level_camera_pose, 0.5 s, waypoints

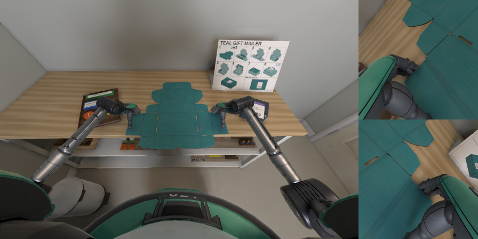R 226 542 414, 6 100 -7, -16 8 98, 96, tips 15 -12 123, 21 107 124, 4 106 125, -13 107 122, -28 104 102. L -256 542 408, -5 100 -7, -14 -8 -99, 96, tips 15 12 123, 21 -106 124, 4 -106 126, -13 -107 122, -28 -104 102. Base. Head 2 50. Camera 561, 0 80 60, 100 0 0
R556636353506600493484508598096t500500500i500500500m500500500r500500500l500500500 L436635352495600493486492401096t500500500i500500500m500500500r500500500l500500500 B500500500 E500500

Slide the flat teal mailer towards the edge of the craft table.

R557637345506599490485510598096i500499500m501494502 L436637344495599490486489402096i500502501m500506501
